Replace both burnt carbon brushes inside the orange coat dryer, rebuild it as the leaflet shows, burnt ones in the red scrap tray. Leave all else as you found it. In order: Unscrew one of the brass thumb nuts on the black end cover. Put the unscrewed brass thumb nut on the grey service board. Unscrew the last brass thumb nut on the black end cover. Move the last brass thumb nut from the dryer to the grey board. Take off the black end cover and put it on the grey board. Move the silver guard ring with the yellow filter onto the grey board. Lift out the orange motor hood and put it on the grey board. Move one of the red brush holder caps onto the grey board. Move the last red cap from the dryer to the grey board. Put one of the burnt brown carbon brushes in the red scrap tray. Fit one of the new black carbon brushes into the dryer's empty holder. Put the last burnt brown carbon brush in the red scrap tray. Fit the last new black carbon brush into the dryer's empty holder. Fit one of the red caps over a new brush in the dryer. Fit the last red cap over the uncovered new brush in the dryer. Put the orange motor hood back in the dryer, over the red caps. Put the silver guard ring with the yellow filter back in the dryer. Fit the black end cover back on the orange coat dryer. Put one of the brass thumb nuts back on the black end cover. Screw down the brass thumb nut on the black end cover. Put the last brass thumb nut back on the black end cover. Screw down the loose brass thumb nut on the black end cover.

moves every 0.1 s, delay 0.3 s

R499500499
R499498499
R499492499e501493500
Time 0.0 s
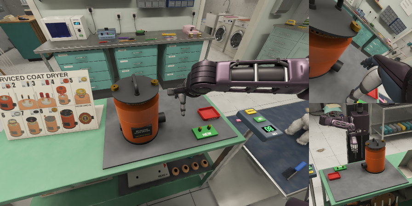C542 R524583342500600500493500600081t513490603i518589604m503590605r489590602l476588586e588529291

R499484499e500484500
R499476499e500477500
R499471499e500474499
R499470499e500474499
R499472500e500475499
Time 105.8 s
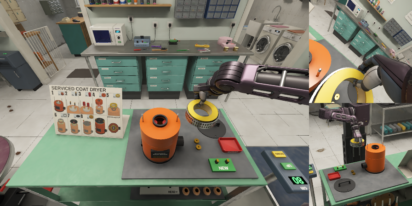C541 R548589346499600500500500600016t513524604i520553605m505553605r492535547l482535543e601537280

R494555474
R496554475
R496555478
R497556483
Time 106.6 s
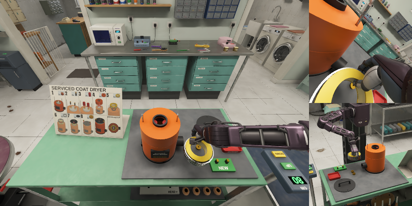C542 R547635329500600500500500600016t513524604i520553605m505553605r492536547l482535543e602558281

R499517499
hold
hold
hold
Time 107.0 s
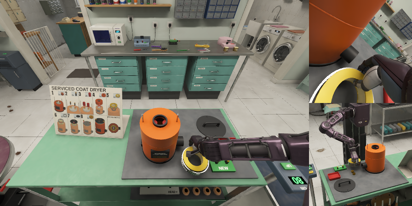C542 R547647328500600500500500600016t513524604i520553605m505553605r492536547l482535543e600567283

R499506499
R499512499
R499516499
R499514500t502517494i499491497m500493497
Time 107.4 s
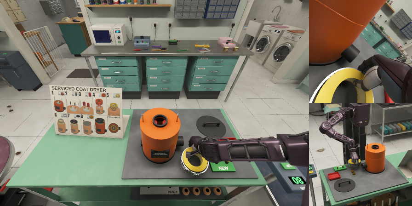C541 R547649328500600500500500600016t513524604i520553605m505553605r492536547l482535543e600567283

R499510500t500506498i500497499m500498499
Rt500499500i500501500m500501500
Rt500497500i500503500m500503500
R500500499t500496500i499505500m500505500
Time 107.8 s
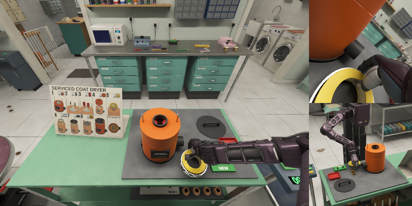C542 R547654328500600500500500600017t513523604i520553605m505553605r492536547l482535543e598570284

Rt500491500i500511500m500511500r500500501l500499503
Rt500493500i500508500m500508500r500498505
Rt500496500r500499504l501498505
Rr500497504l500500503
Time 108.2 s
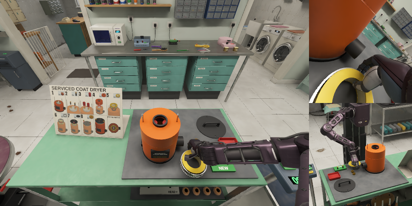C541 R547654328500600500500500600028t513519605i519559606m505559605r492536547l482535543e598571284

R499497499r500498503l500500502
R499483500l500500501
R499467501500499500500t500495500i500506500m500506500r500501503l501499502
R500454506500498500500t500483500i500517500m500517500e511473492
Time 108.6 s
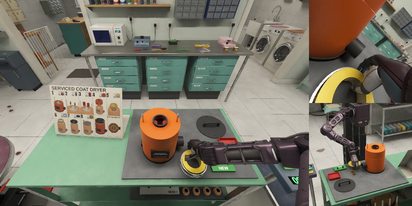C541 R547654328500600500500500600037t512515604i520564605m505564605r492533553l482534548e598570284

R500446510500496500500t500479500i500520500m500521500r500501501e509470492
R500442514500495500500e509468491
R500439515500494500500i500506499
R500440516500494499500
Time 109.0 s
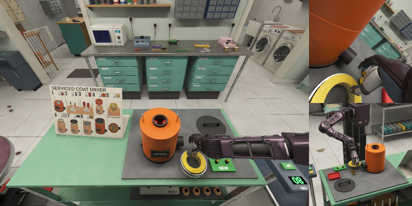C541 R547638330500600500498500600066t512500605i520579606m505579605r492534555l482533550e602561281

R500440516500494499500
R501440516500494500500
R500440516499494500500
R495440515499494500500e496476501
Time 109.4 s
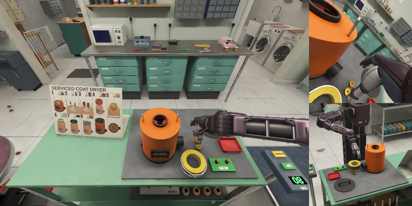C541 R547614337500600500490500599080t512493604i520585605m505586605r492534555l482533550e604551278

R487443513500493500500e491475507
R470453508500493500500e485474515
R454468501500493499500e478475523
R443483496500493499500
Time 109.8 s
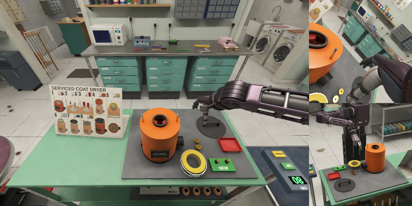C541 R546591343500600500481500598080t512493604i520585605m505586605r492534555l482533550e603542277

R439494492500494500500
R438502491500494500500
R441506492500494500500e461490531
R452511494500495500500e467495525
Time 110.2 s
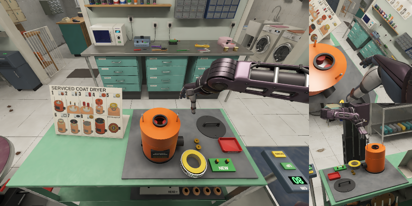C541 R527582342501600500472500596080t512493604i520585605m505586605r492534555l482533550e593533288

R464513496500497501500e474500519
R481510498
R493504499
hold
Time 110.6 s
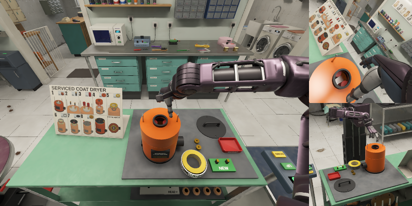C542 R508586340501600500466501594080t512493604i520585605m505586605r492534555l482533550e580531299

hold
hold
R498512499500499500500
R498524499
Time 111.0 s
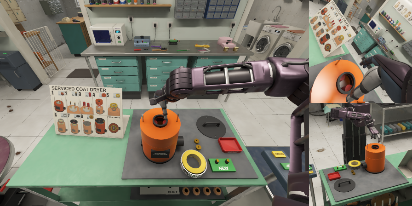C542 R506587340500600500466500594080t512493604i520585605m505586605r492534555l482533550e578532300

R499530499
R499529499
R499525499
R499520499t500505500i500494500m500494500
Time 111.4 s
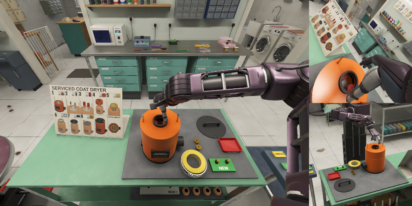C542 R506596340500600499465501594080t512493604i520585605m505586605r492534555l482533550e578536301

R499513499
R499507499t500505500i500495500m500494500
R499503499t500504500i500495500m500495500e499499500
Rt500505500i500494500m500495500
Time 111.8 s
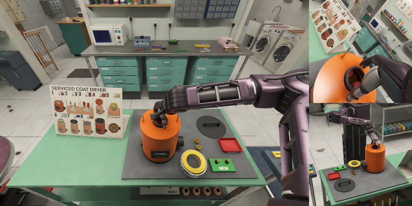C542 R506603340500600499465501594071t513497605i520580605m505582605r492534555l482533550e578541303

Rt500505500i500494500m500495500
Rt500499500i500499500m500495500
Rt500504500i500497500m500498500
Rt501513501i500493501m500495500r500500498l500500499
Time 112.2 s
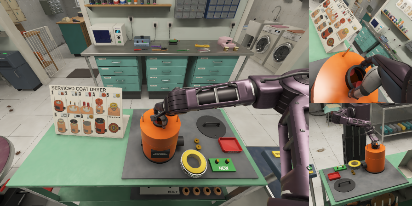C542 R506604340500600500465500594062t512501604i520575605m505576605r492534555l482533550e577540303

Rt501522499i499489500m500492499l500500498
Rt501524499i499489500m500490499r500500497
Ri499488500m500489499l501500498
R499494499t502522499r500500498l501501498
R499484499r500500498
R499470499i499488499r500500498l500500498
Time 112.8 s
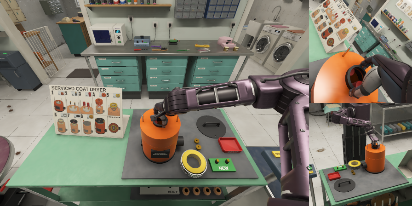C542 R506604340500600500465500594059t512503605i520574605m505575605r492534552l482533548e577540303

R498459498
R499450498r500500498l500500498e502473490
R499447499e501471489
R499446499e501472488
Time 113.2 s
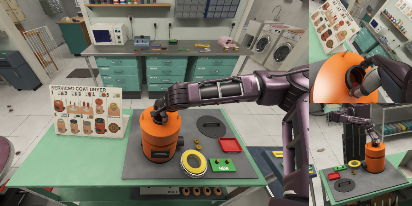C542 R505592340500600500465500594059t512503605i520574605m505574605r492534550l482533545e578536301

R499446500r499501499l500501499e500476489
R508455508e504484489
R523471523e511497491
R536486536e515508493
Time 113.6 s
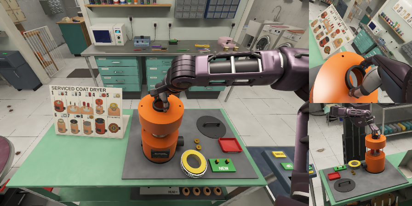C542 R506575340500600500465500594059t512503605i520574605m505574605r492534549l482534544e578525297

R542495542t501523498r500501499l500501499e514513496
R542499543e511513498
R541500542e507512500
R540501541e503512503
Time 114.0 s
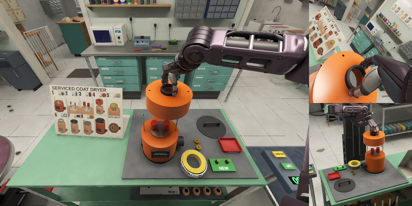C542 R518567352500600499465501594059t513503605i520574605m505574605r491535548l482535543e583527294

R540504540e500514506
R536515536e499517507
R528532528e500521507
R517547518e502524505
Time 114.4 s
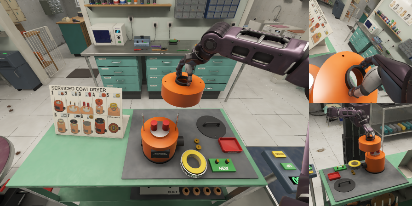C542 R536569371500600499465501594059t513503605i520574605m505574605r491535547l482535543e584532295

R507555508e503524504
R500558500e504524502
R498559497e502526504
R498559497501500500500e500525504
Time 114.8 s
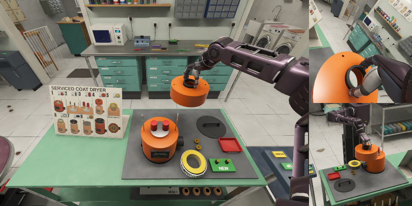C542 R543585378500600499465501594059t513503605i520574605m505574605r491535547l482535543e584540298

R499560498
R499559498
R499557499
R498551498
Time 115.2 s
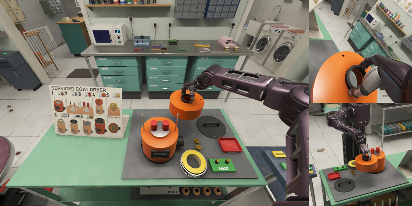C542 R543609377500600500465500594059t513503605i520574605m505574605r491535547l482535543e584550299

R498541498
R499526498
R499511498
hold
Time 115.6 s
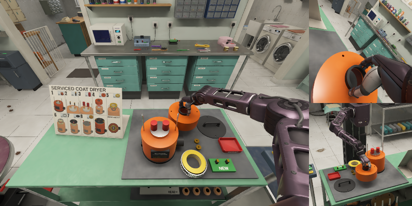C542 R543630377500600500465500594059t513503605i520574605m505574605r491535547l482535543e581561301

hold
hold
hold
hold
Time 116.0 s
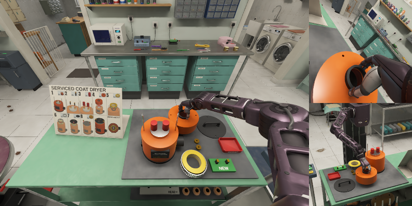C542 R543634377500600500465500594059t513503605i520574605m505574605r491535547l482535543e581563302

R499497499
hold
Rt500522498i498487499m501490498r500501499
R499497498
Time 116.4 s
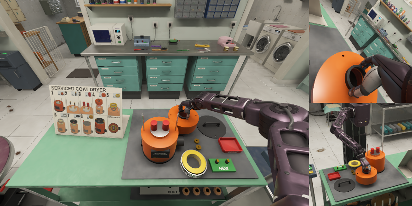C542 R543634377500600500465500594059t513503605i520574605m505574605r491535547l482535543e581563301

hold
hold
R499505499e497501502
R499512499e495506503
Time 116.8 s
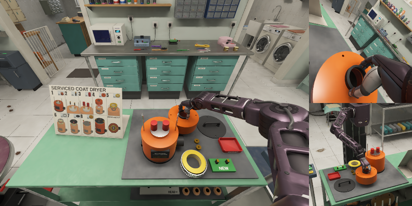C542 R543633377500600500465500594059t512502605i520574605m505574605r492536547l482535543e581563301

R499517499e494510503
R499516498t501517499i499491500m501493499e495509502
R499511498t500506500i500497500m500498500
Rt500499500i500501500m500501500
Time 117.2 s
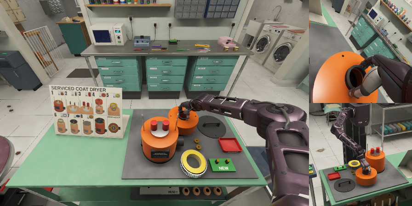C542 R543638377500600500465500594059t512502605i520574605m505574605r492536547l482535543e579565302

Rt500497500i500503500m500503500
R499500499t500496500i500505500m500505500
R499500499t500491500i499511500m500511500r500499503l500499503
Rt500495500i500508500m500508500
